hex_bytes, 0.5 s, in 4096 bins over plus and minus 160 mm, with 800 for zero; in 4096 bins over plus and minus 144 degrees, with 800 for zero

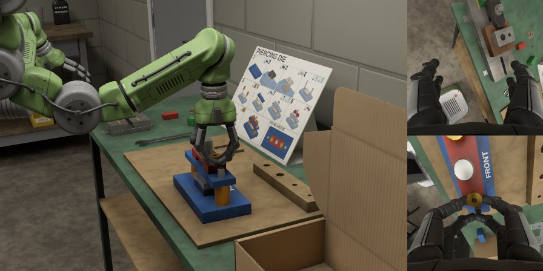R 11 474 1154, 0 100 0, 99 0 12, 22, tips 17 -19 147, 18 18 146, -18 6 142, -18 -5 141. L -479 450 1802, 32 87 37, 94 -34 -1, 126, tips 18 74 147, 18 -74 147, -18 -74 147, -18 74 147. Base. Camera 616, -1 34 94, 100 4 0

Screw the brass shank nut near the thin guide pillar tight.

8078047EB8007FF806BDA80974081680D8DF82E8008C383180073E8308037FC802800800800000800800800800800800800800800800800800800800800
